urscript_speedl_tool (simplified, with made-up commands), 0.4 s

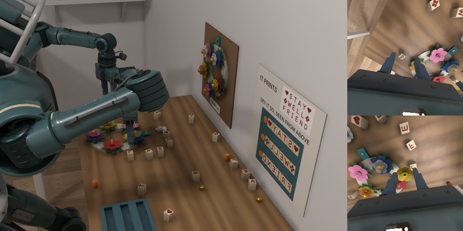R -137 675 1101, 0 100 -1, 19 -1 -98, 41. L -240 651 1358, 0 100 0, 65 0 -76, 50. Base. Camera 753, 1 48 88, 100 -1 0

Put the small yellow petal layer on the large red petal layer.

right: speedl(in_tool([-0.122, -0.076, 0.011, 0.01, 0.01, -0.19]), a=5)
right: rq_move(168)
left: speedl(in_tool([0.000, 0.000, 0.000, 0.00, 0.00, 0.00]), a=5)
left: rq_move(139)
set_base([0.000, 0.000, 0.000])
